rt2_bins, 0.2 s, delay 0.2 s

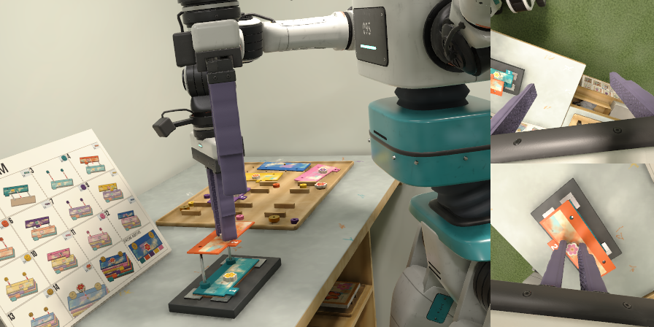R 438 96 110, 0 0 -100, 29 -96 0, 21. L 426 397 290, 0 0 -100, 0 100 0, 128. Base. Camera 447 1102 462, -5 -97 -23, -99 8 -11

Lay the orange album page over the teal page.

0 129 128 122 125 128 128 223 128 128 128 128 128 128 0 128 128 128
